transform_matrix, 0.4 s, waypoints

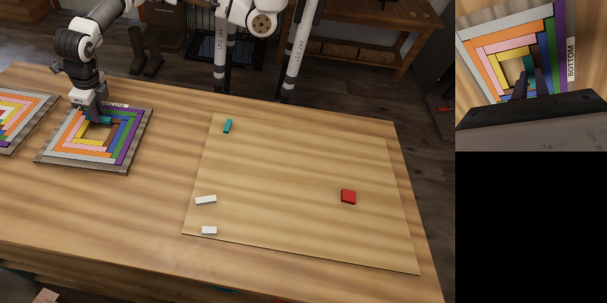R 627 -426 60, 1 -9 -100, -100 -6 0, 16. Base. Camera 1125 13 641, -61 -6 -79, -17 98 6
matrix: 0.061 -0.998 0.005 0.627 -0.994 -0.061 -0.089 -0.426 0.089 0.000 -0.996 0.060; gripper: 0.016
base: 0.000 0.000 0.000

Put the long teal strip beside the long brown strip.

matrix: 0.061 -0.998 0.005 0.629 -0.994 -0.061 -0.089 -0.424 0.089 0.001 -0.996 0.056; gripper: 0.009
